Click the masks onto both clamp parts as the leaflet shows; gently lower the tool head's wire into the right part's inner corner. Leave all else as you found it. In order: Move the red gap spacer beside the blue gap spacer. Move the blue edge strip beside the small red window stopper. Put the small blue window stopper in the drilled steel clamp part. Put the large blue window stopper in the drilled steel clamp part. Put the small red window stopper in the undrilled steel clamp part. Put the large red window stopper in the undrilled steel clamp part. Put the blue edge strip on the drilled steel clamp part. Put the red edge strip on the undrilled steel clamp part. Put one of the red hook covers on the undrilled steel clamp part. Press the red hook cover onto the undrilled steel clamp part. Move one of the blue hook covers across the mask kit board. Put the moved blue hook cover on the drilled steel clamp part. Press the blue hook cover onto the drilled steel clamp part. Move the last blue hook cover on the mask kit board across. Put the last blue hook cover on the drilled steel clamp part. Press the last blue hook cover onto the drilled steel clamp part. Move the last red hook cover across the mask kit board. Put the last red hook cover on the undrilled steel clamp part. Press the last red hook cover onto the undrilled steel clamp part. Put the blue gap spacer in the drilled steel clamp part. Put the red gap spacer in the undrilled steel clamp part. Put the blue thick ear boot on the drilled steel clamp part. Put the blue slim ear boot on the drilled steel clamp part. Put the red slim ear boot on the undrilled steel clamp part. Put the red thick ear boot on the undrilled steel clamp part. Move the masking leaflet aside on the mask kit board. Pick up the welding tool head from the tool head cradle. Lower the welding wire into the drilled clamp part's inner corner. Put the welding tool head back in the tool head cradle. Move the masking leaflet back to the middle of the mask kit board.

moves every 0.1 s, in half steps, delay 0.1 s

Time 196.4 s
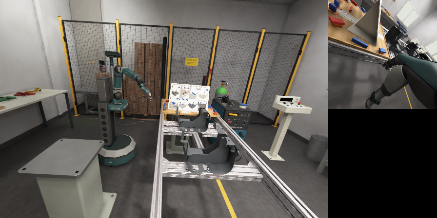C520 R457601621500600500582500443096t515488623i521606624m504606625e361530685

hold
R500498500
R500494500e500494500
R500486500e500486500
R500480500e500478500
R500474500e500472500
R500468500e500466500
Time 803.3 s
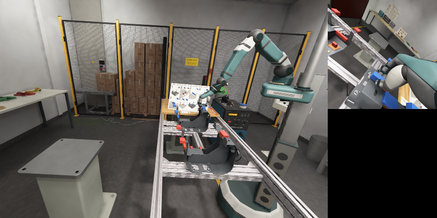C520 R583581510498600497400498501008t515535624i520559625m504559625e655452516

R501506502
R500506500
R500506500
R500506500
R500506500
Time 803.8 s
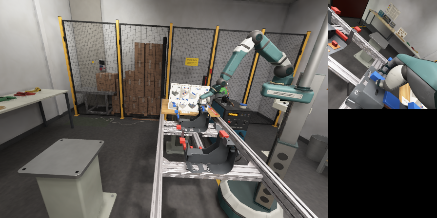C520 R583582510498600497400498501008t515535624i520558625m504559625e654453516

R502506499
R500508500
R500512500
R500500500500500500500
hold
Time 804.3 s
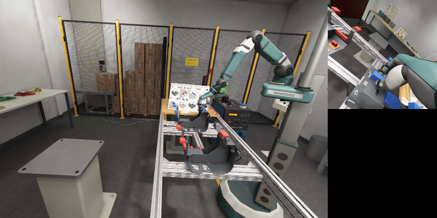C520 R583582510498600497400498501008t514535624i520558625m504559625e654453516

hold
hold
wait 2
R502506499
R502512499
R502516499
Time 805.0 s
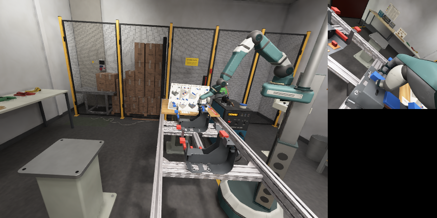C520 R583582510498600497400498501008t514535624i520558625m504559625e654453516

R502518499
R502520499
R503522501t503519493m500494498
hold
R502518499
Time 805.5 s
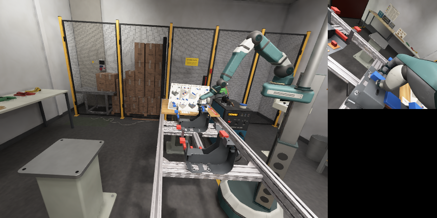C520 R583583510497600497400497501008t514536624i520558625m504559625e653454516

R502510499
R502502499
R502500499
hold
hold
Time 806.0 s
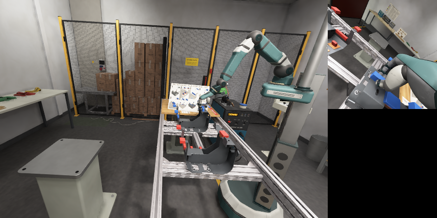C520 R583583510498600497400498501008t514536624i520559625m504559625e654453516

Rt501510497i500494498m500497499
Rt500499500i500499500m500499500
Rt500498500i500502500m500502500
Rt500496500i500504500m500504500
Rt500493500i500507500m500507500
Rt501493500i500507500m500507500
Rt501495500i501504500m500504500
Rt501498500
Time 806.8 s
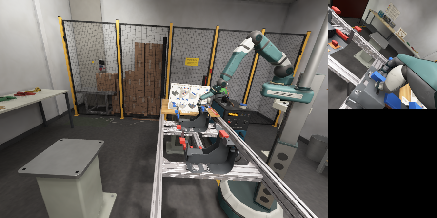C520 R583583510498600497400498501024t514528624i520567625m504567625e654453516

R498486501m501499500
R498462501
R500434500
R502408499
R501394502
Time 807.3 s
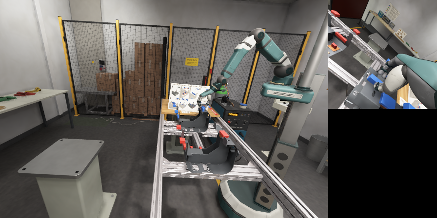C520 R583575510498600497400498501025t515527624i521567625m504567625e658448516

R500392509
R497404529504502498500
R493424558505504497500
R489448584510504497500
R488476600511504496500
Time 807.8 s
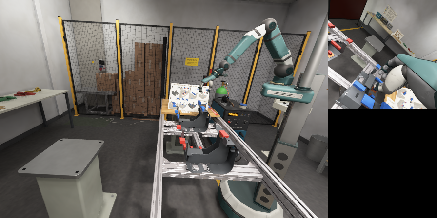C520 R582549517498600499400498503025t515527624i521567625m504567625e673434519

R490496608511504496500
R492500611511504496500
R499500615511504496500
R505500613511506496500
R511500612512506496500
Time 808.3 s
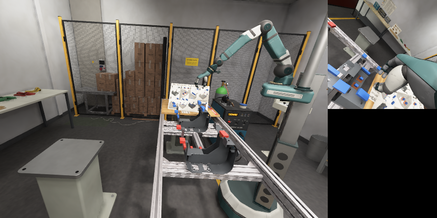C520 R580546548503599511400502507025t515527624i521567625m504567625e673435530

R513500611512504496500
R517500611511504494500
R523500613511504494500
R528500610511504494500
R531500608511504494500
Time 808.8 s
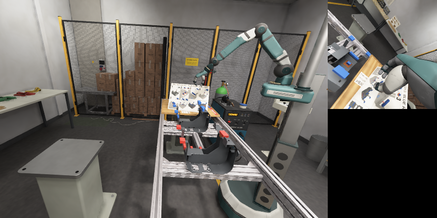C520 R584546574508598519401506511025t515527624i521567625m504567625e673437539

R536500608510504493500
R539500606510504493500
R543502604508504493500
R547500604508504493500
R553500601507504492500
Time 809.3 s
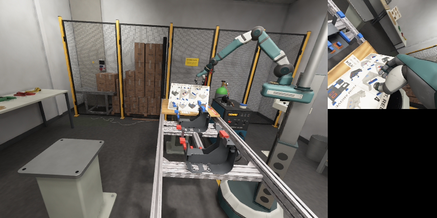C520 R595547604515595527402511516025t515527624i521567625m504567625e676440551

R555500597507504492500
R559500596507504492500
R562500594507504492500
R566500592507504492500
R569500590507504492500
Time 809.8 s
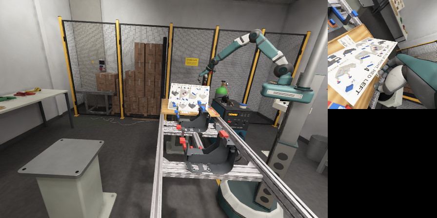C520 R611546630524592531404518520025t515527624i521567625m504567625e680443561

R572500586507504492500
R576500582505504493500
R578506581504504491500
R577514579504502491500
R567536568505502493500
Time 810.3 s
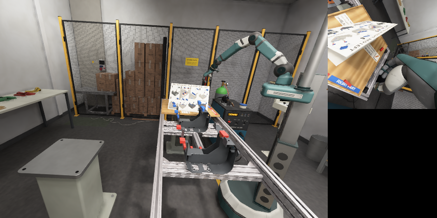C520 R630547652532588534406524525025t515527624i521567625m504567625e686446571

R549568548504502495500
R531594528
R514606513501500497500
R504610503
R500610500
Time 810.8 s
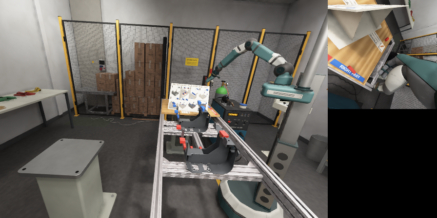C520 R640566661535587535407527526025t515527624i521567625m504567625e685457579

R500608500
R499608498
R499602498
R498588496
R498568496
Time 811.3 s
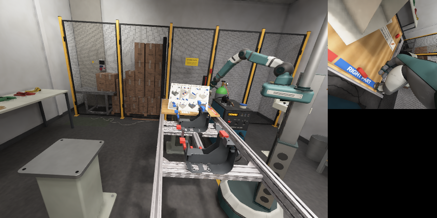C520 R640597661536587535407528526025t515527624i521567625m504567625e680479588

R499548498
R497528499
R499512498
hold
hold
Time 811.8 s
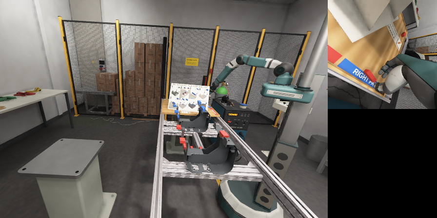C520 R640607661535587536407527526025t515527624i521567625m504567625e679485589

hold
R498514501
R499530503501502502500
R501542502
R501542502
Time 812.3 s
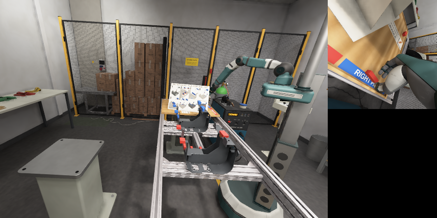C520 R640612661535587536407526527025t515527624i521567625m504567625e679490590

R502534499
R499522498
R499510498
hold
hold
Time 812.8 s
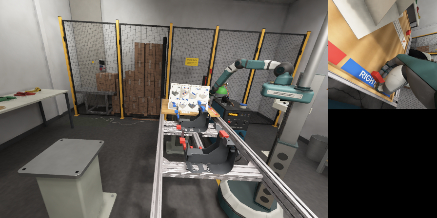C520 R640617661535587536407526527025t515527624i521567625m504567625e679495590

Rt500504500i500496500m500496500
Rt500504499i500497499m500498499
Rt500503500i500497500m500497500
Rt500505499i500497499m500498499
Rt500501501i500499501m500499501
Rt500505499i500497499m500498499
Rt500498500i500502500m500501500
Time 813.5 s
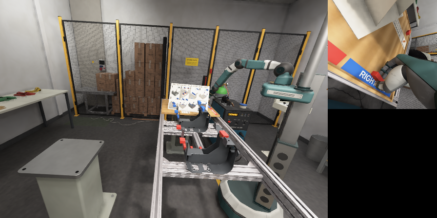C520 R640617661535587536407526527016t515532624i521563625m505563625e679495590

R500500500502506504500t500498500i500501500
R503498501503512510500i500501501m500501501
R503498501505518518500t500502500i500499500m500499500
R503500501507522521500t501509498i500495499m500497499
R504500498506524524500t500500501i500499500m499500500
